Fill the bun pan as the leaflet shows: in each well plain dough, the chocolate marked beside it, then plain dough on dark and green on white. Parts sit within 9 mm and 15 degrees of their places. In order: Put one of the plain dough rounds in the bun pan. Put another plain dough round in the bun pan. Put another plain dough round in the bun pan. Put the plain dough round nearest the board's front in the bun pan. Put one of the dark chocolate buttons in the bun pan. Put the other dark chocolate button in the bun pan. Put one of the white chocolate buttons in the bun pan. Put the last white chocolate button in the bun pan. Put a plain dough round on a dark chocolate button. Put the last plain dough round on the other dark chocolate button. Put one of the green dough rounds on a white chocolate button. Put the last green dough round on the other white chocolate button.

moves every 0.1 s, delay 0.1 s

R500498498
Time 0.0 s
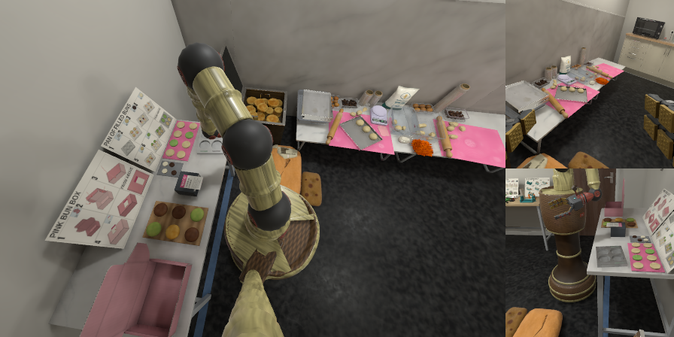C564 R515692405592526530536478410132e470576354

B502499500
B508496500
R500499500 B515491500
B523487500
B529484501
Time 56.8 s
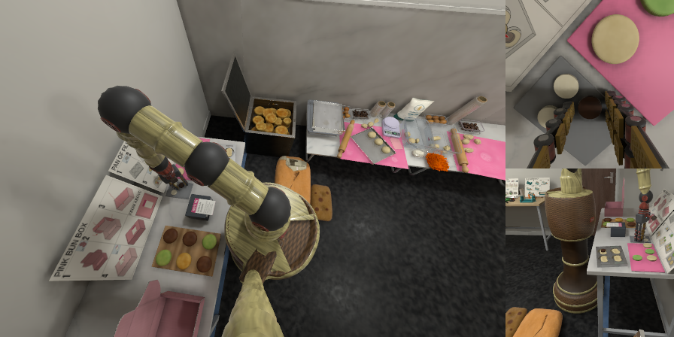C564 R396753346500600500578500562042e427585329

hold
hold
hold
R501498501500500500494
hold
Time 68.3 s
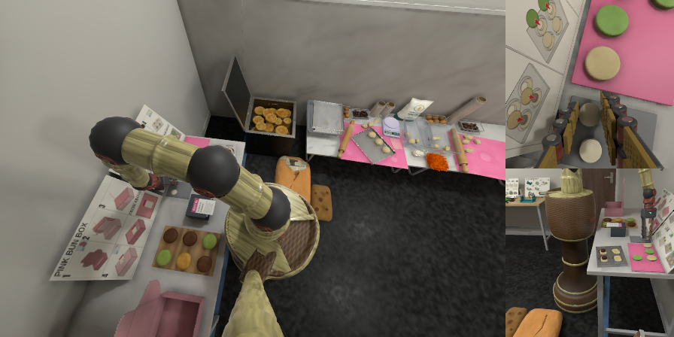C564 R386747350504593536599492512030e427589310

R532485530
R539493536
R541498538
R541498538
R541498538
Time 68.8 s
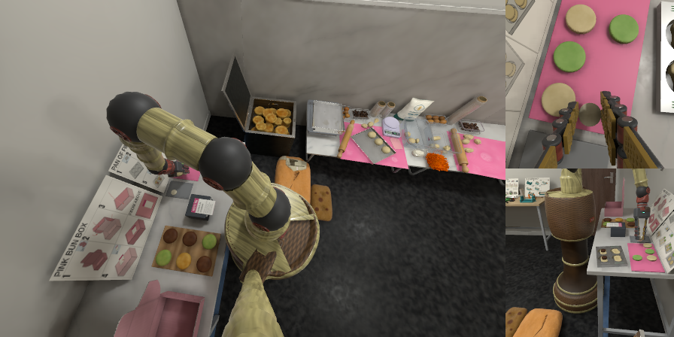C564 R403742366503593536599492512030e437581320

R541498538
R541498537
R542498538
R541498538
R541499538
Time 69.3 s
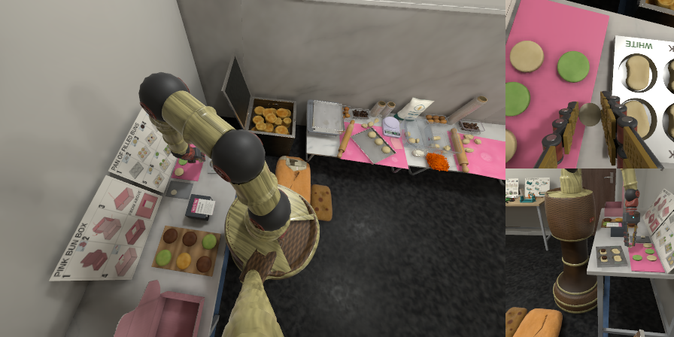C564 R424742386503593536599492512030e451580334

R538499535
R535501531
R526505522
R516509514
R507509506
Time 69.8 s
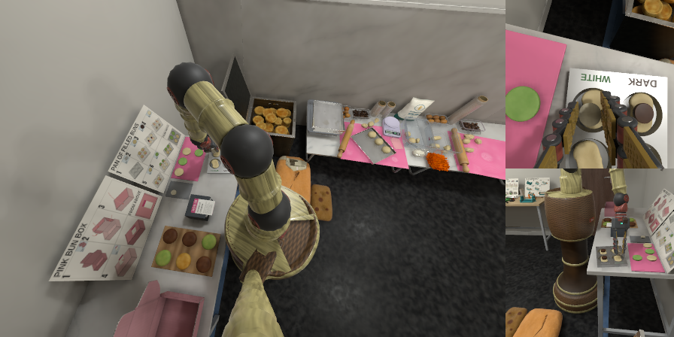C564 R441744402503593536599492512030e463582345

R503508500
R500505498
R500504498
R500502499
R501500499
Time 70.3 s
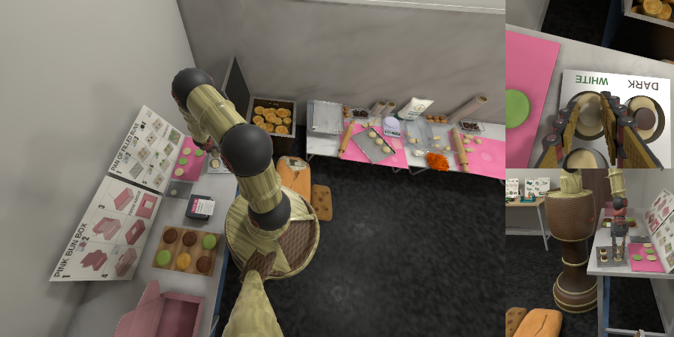C564 R442748403504593536599491512030e464586346

hold
hold
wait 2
R500498498
R500498497
hold
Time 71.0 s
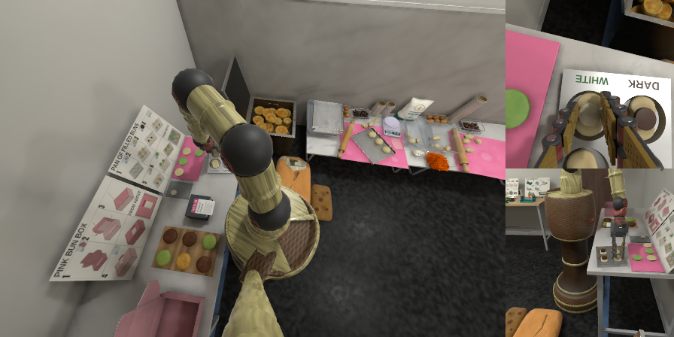C564 R442748403504593536599492512030e464587346

hold
hold
R500499499500500500512
hold
hold
hold
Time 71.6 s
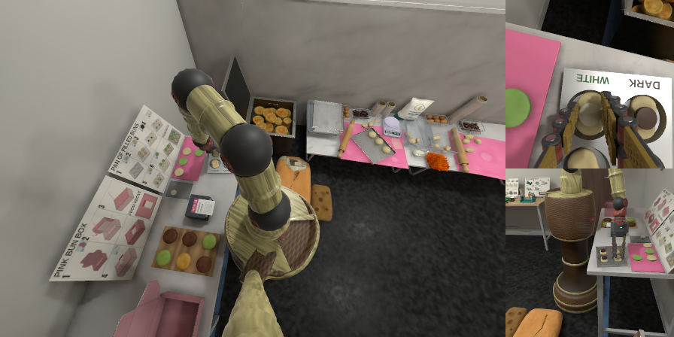C564 R442748403504593536599491512033e464587346

hold
hold
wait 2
R500490498
R498483495
R490482485
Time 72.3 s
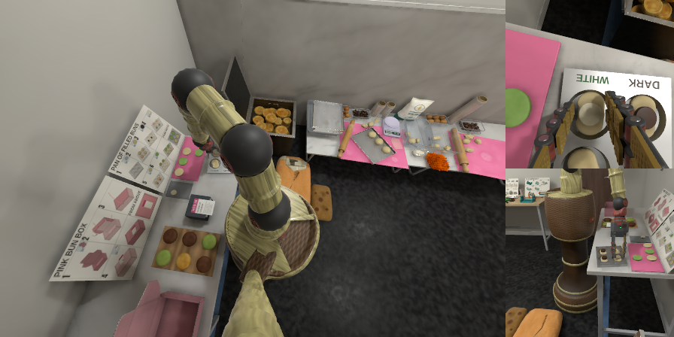C564 R442747402504593536599491512042e464586346

R482487473
R473492465
R469496460500499500500
R468500457
R469499457
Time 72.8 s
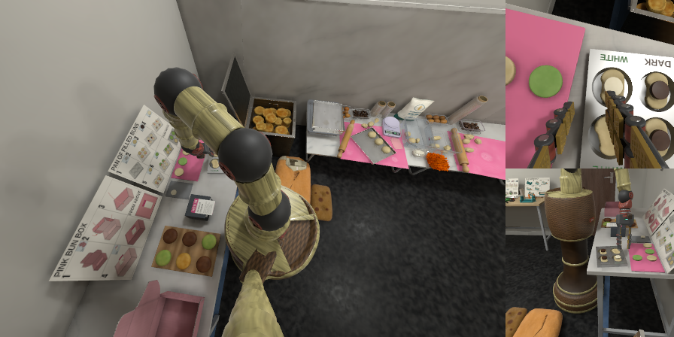C564 R431742389504593537599491512042e457580336

R469499458
R469499458
R469499458
R469499459
R469499459499499501500
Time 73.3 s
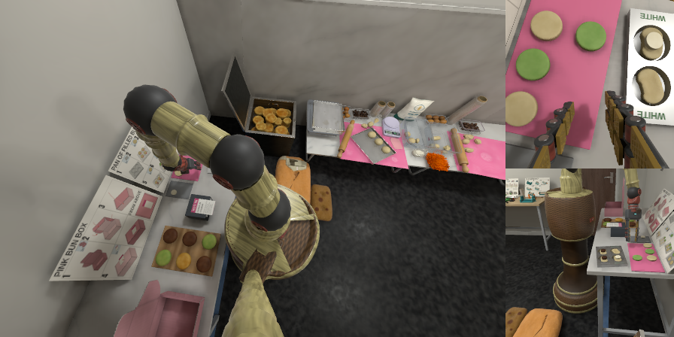C564 R414742367504593537599491512042e445580322

R469499459
R469499459
R469499460
R471499462
R473498465
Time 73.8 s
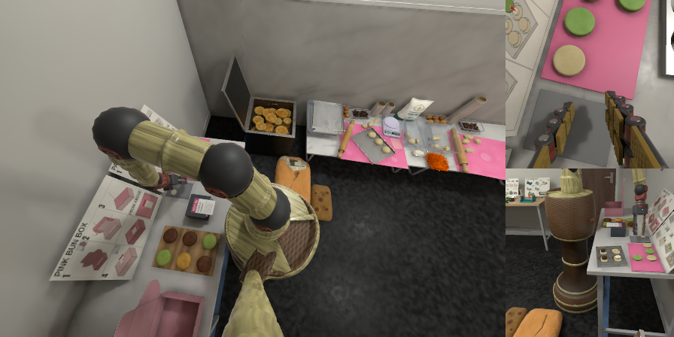C564 R397742345503593537599491513042e434581307

R479498471
R485499479
R493499489
hold
hold
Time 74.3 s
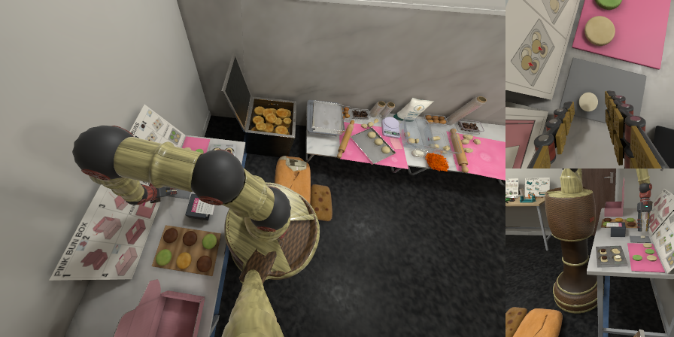C564 R387742332503593537599491513042e429582299

hold
R501498500500499500500
hold
R501502503
R501507510
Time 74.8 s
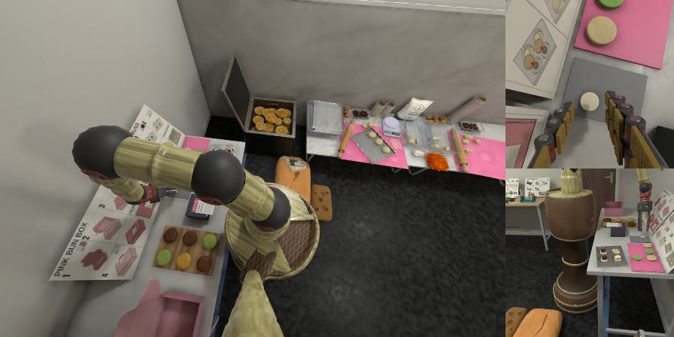C564 R386742332503593536599492514042e429582298

R501513513
R501518510
R501518505
R501513501
R502507500
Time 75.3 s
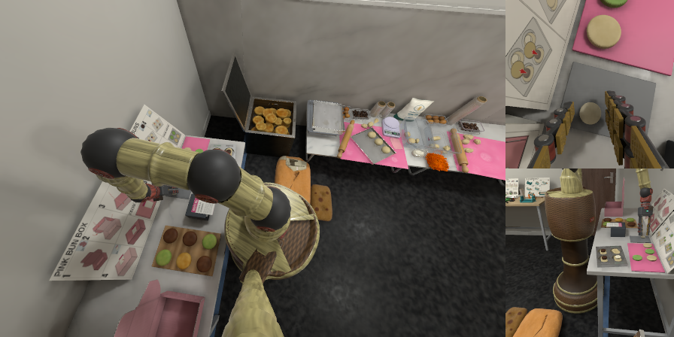C564 R386749336503593536599491514042e426589302

hold
R502499500
hold
hold
hold
hold
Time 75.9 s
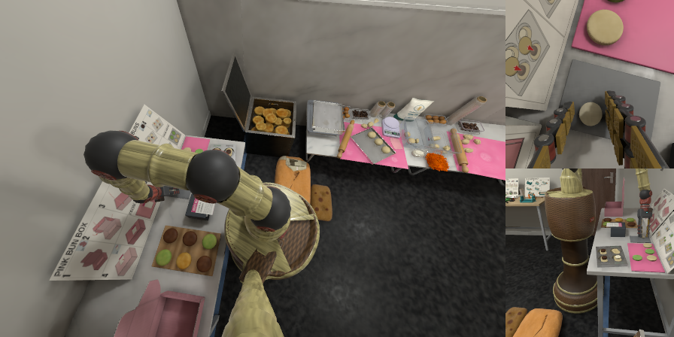C564 R386752336503593536599491514042e426591302

R502498501
R502498502
hold
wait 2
R501498500500500500483
hold
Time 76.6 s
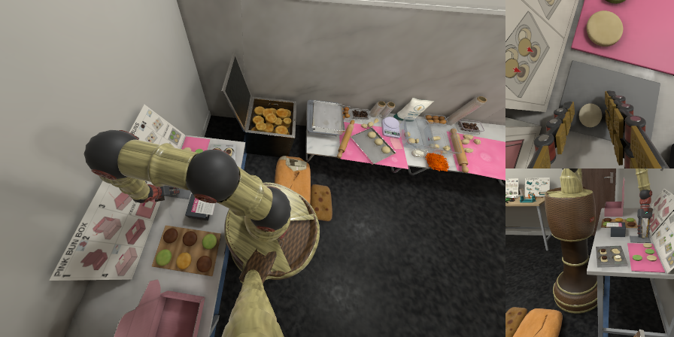C564 R386752337503593536599492514042e426591302

hold
hold
hold
hold
hold
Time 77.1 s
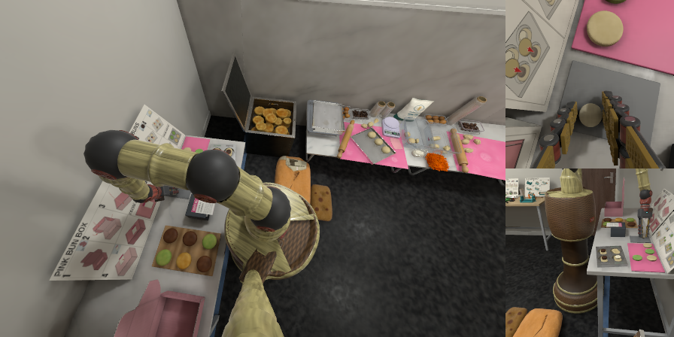C564 R386751337503593536599491514031e426591302

hold
R502498500500500500494
hold
hold
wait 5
R501491500
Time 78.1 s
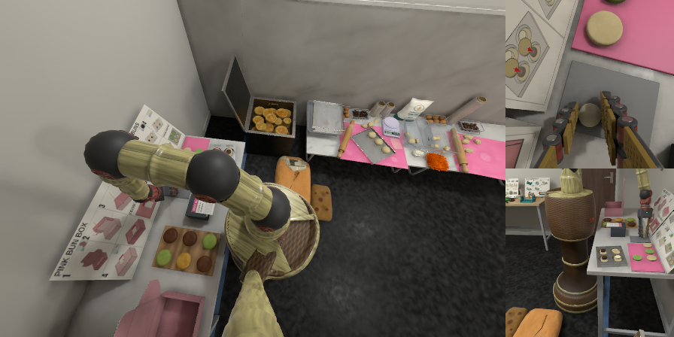C564 R386751337503593536599491514030e426591302

R503483502
R510476508
R520476516
R530483525
R538492532
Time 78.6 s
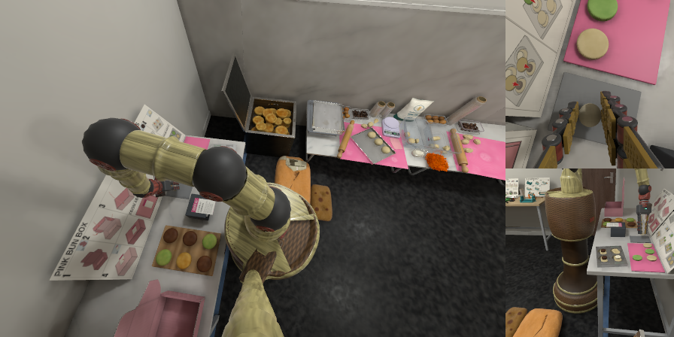C564 R392742341503593536599492514030e431583304

R541498534
R541498534
R541498533
R541498533
R541498534
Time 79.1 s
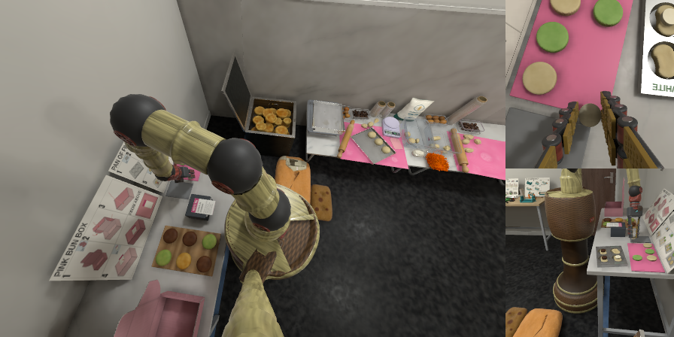C564 R412742358503593536599492514030e442579316

R541498534
R541499534
R540499533
R538499531
R534501527
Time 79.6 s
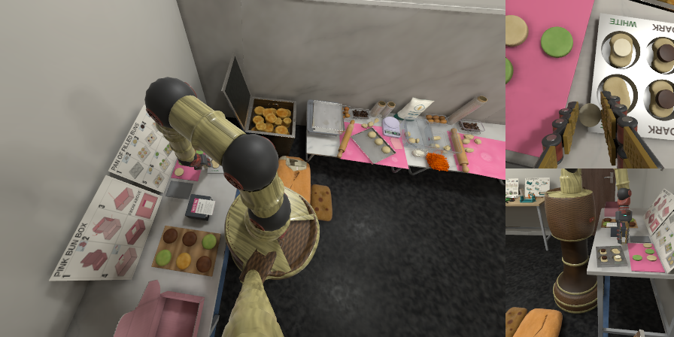C564 R433742376503593536599492514030e456578328

R525505520
R515509513
R507509505
R502508501
R501506498
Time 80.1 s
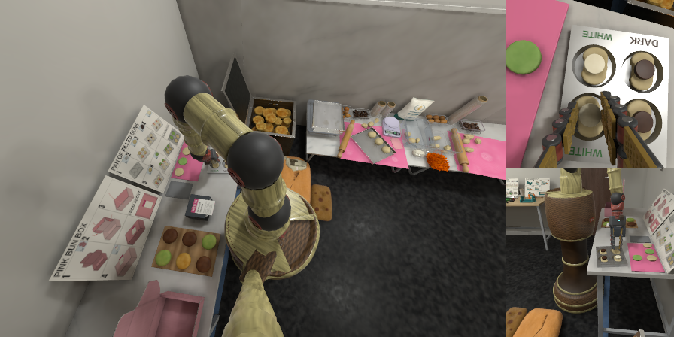C564 R442746384503593536599491514030e464582334

R500504499
R501502499
hold
hold
hold
hold
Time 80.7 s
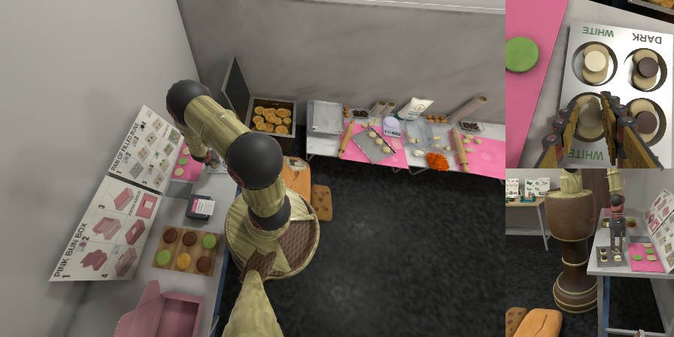C564 R442748384503593536599491514030e463585334

hold
R500499498
hold
R501498499
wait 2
R501499498
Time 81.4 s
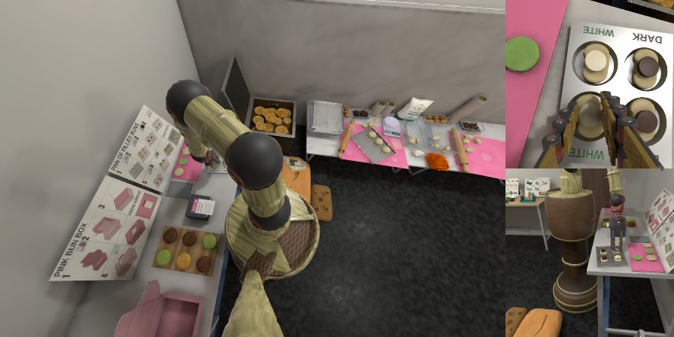C564 R442748383503593536599491514030e463585334

R502499496
hold
hold
hold
hold
R501499499500500501512
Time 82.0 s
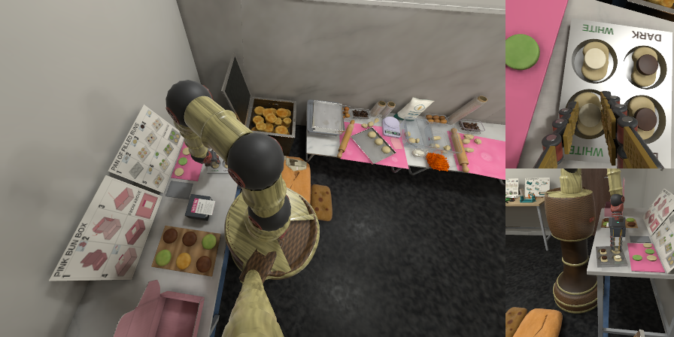C564 R442748383503593536599491514030e464585334

hold
hold
hold
hold
hold
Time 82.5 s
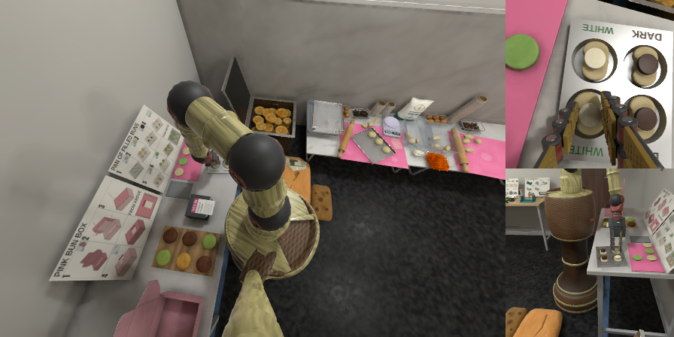C564 R442748383502593536599492514032e464585333

hold
hold
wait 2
R500490499500500500526
R497483498
R485482494500500502500
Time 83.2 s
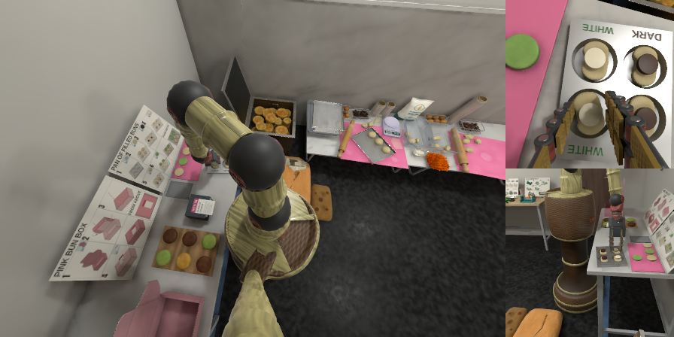C564 R442747382502593536599492514042e464584333

R472487489500499503500
R460492485501499503500
R454496483501498504500
R453499482500498504500
R453498482500499505500
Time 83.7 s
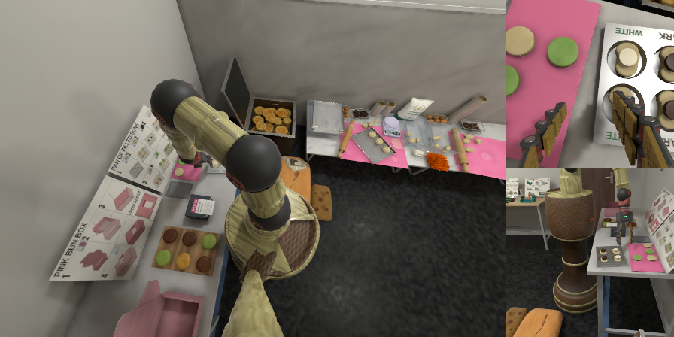C564 R426742377497593537599496516067e457580327

R453498482500499505500
R454498482500498505500
R456499483500498505500
R459499485500498505500
R466498488
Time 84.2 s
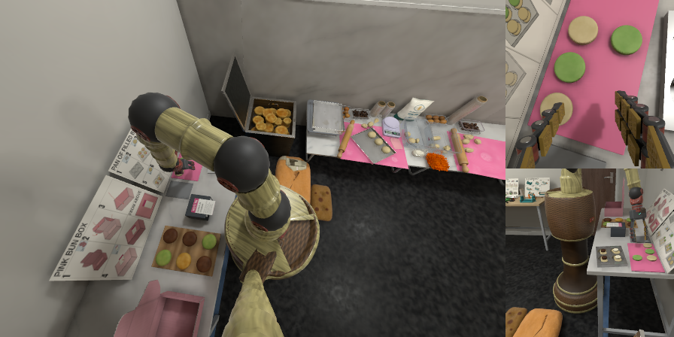C564 R401742368490592538598504518068e447583320

R476498491500499503500
R488498495
hold
R502498500
hold
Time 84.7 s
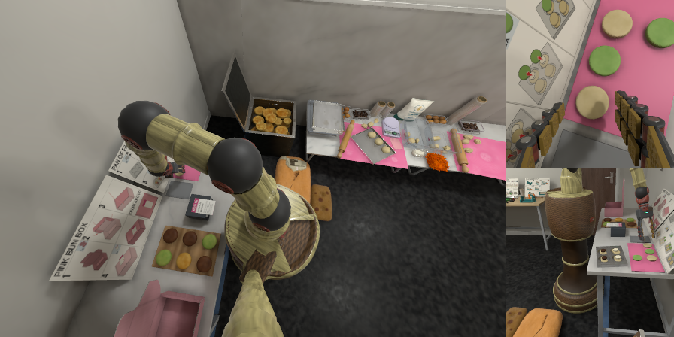C564 R390742364486592538598507519068e442584317

hold
hold
R502499501
hold
hold
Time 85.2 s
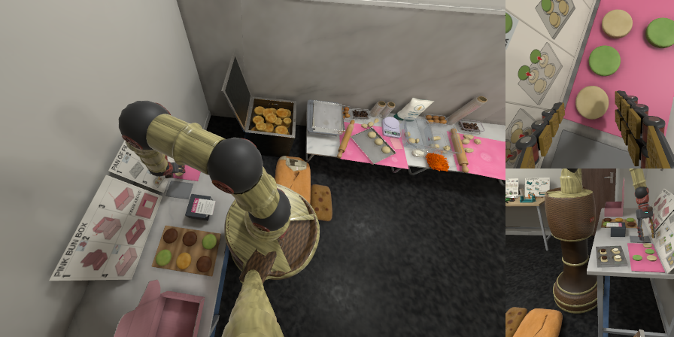C564 R390742364486592538598507519068e442585317

hold
R501502503495500498500
R501505505490500496500
R500508507488500495500
R500508506488500495500
R501507504489500496500
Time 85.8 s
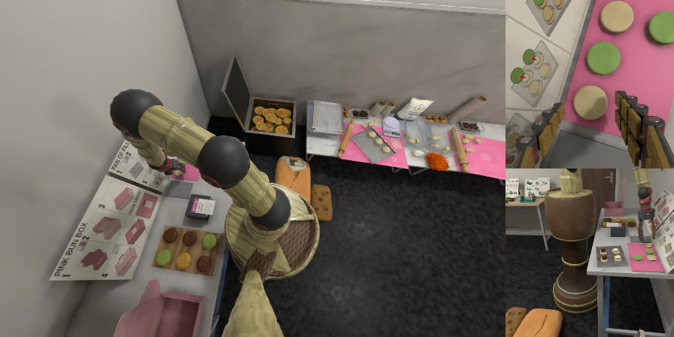C564 R390744366490596527598505518068e435582326

R502507503490500496500
R502508503488500496500
R501510503485500495500
R499512502487500496500
R499513501
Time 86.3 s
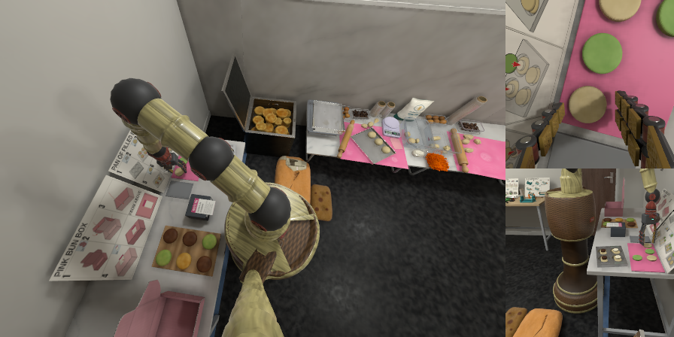C564 R390749368499600506599500517068e431586337

R500509499
hold
hold
hold
R501499501499500500463
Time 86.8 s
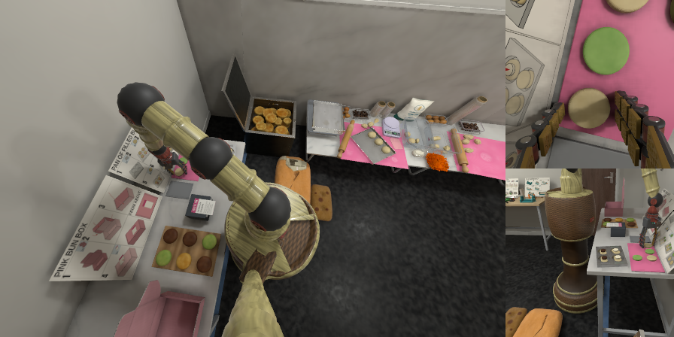C564 R389753368500600500598500517068e430591339

hold
R501498500
hold
R501498499
hold
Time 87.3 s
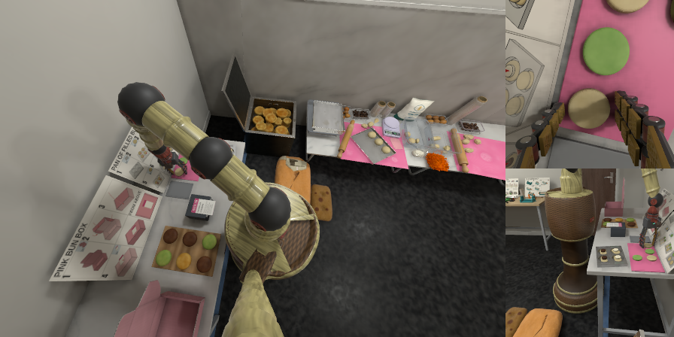C564 R389753368500600500598500517068e430591339

hold
hold
hold
hold
hold
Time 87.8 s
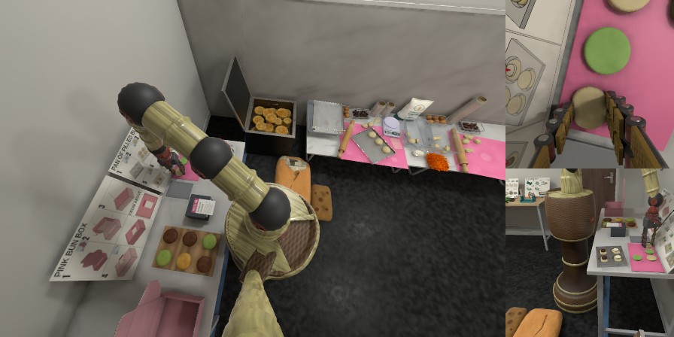C564 R389753368500600500598500517039e430591339

hold
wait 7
R501497500
R502490500
R503482500
R510473502
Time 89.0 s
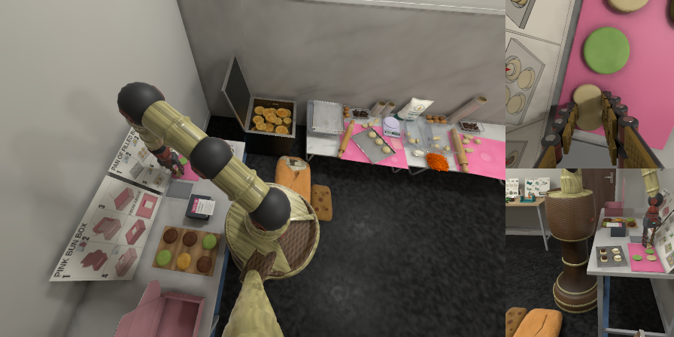C564 R390752368500600499598500517031e431590339

R521469504
R536476507
R548488510500500500500
R554496511
R554498511
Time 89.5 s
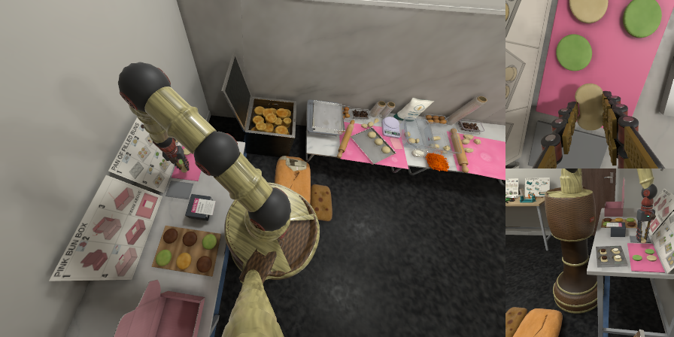C564 R403741371500600500598500517031e440578341

R554499511
R554499510
R554498510
R554498510
R554499510
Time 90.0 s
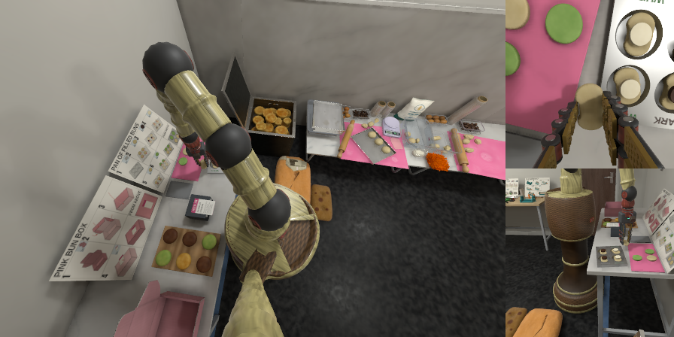C564 R431741376500600500598501517031e454572350

R553499510
R550500509
R544501508
R533505505
R520508503
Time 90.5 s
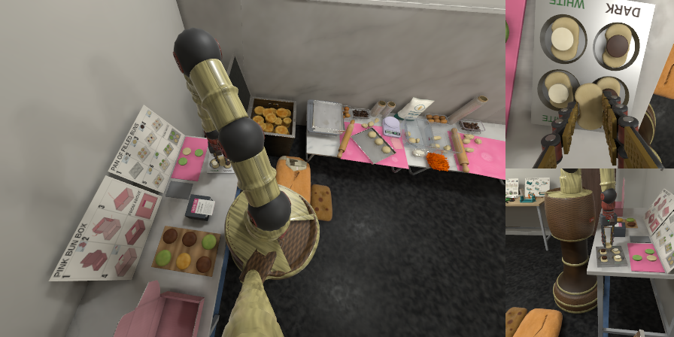C564 R457741381499600500598501517031e470571359

R509510501
R502508500
R500506499
R500504499
R501502499
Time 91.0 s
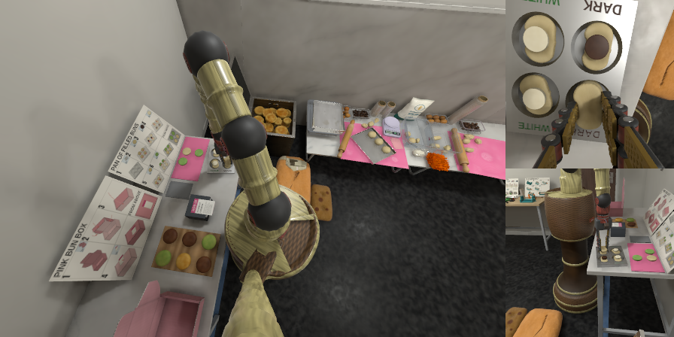C564 R463746382500600500598500517031e472575363

hold
hold
hold
hold
R500498498
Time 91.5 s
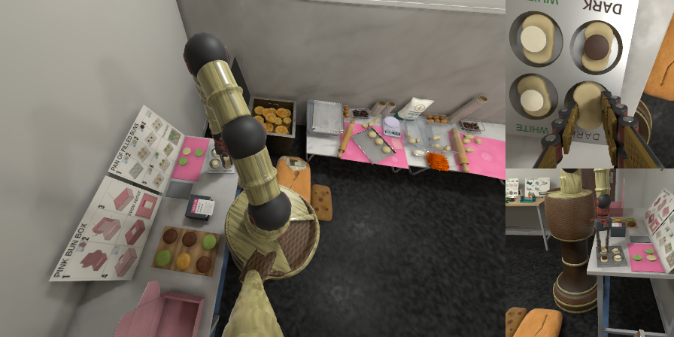C564 R463747382500600500598500517031e472576363

R499498497
R499498497
hold
hold
R500498499500500500525
hold
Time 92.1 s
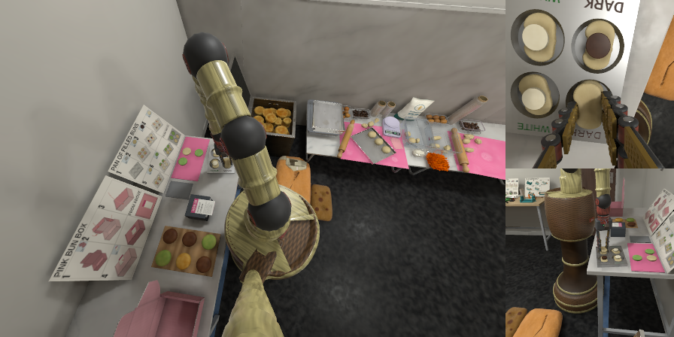C564 R462747382500600500598500517031e472575363

hold
hold
hold
hold
hold
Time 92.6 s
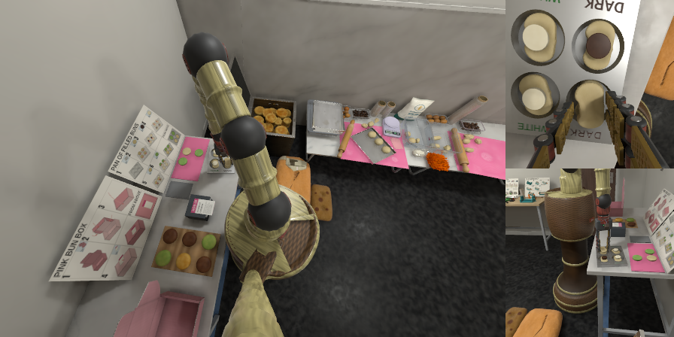C564 R462747382500600500598500517047e472575363

hold
hold
hold
R500490499501500500512
R497482500502500501500
R484479503504502502500
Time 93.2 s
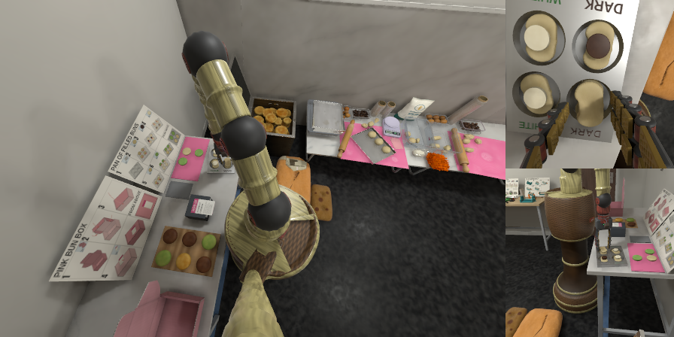C564 R462745382500600501598500517056e472574362

R470483506506503502500
R457489510507503502500
R451495512508504502500
R449498513509504502500
R449498512510504503500
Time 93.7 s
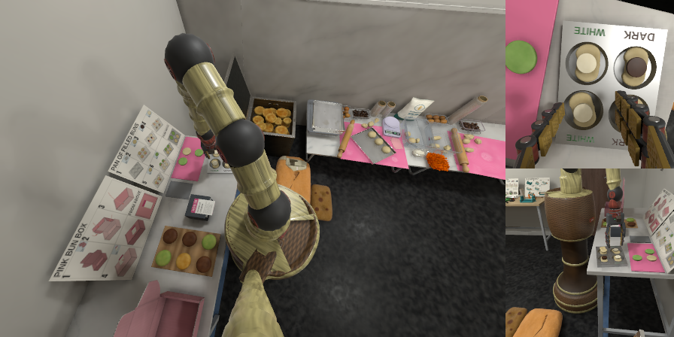C564 R443739387497599512599501512068e465571353

R449498512510504503500
R449498512509505504500
R448498513509505504500
R448498514509504503500
R451498513509503503500
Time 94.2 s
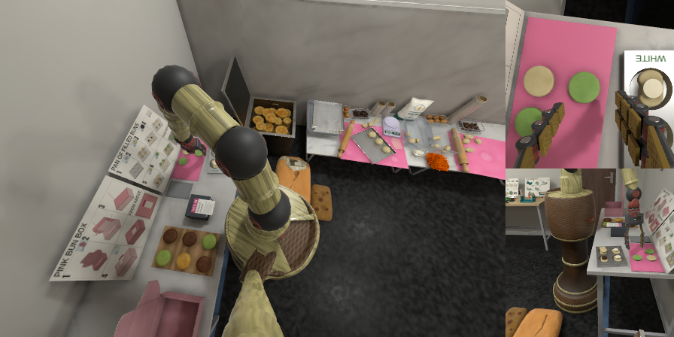C564 R415740395494596529600505505068e456580340

R455499511508503503500
R463498509507503503500
R473498507505502503500
R486498503503501502500
hold
